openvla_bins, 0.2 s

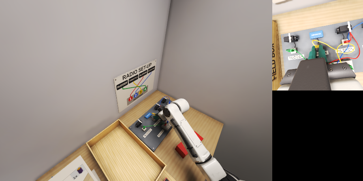R 142 184 718, -38 44 81, 69 -44 57, 12. Base. Head -45 38. Camera 654, 0 -79 -61

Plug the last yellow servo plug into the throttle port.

128 131 131 128 128 128 0 128 128 128 128 128
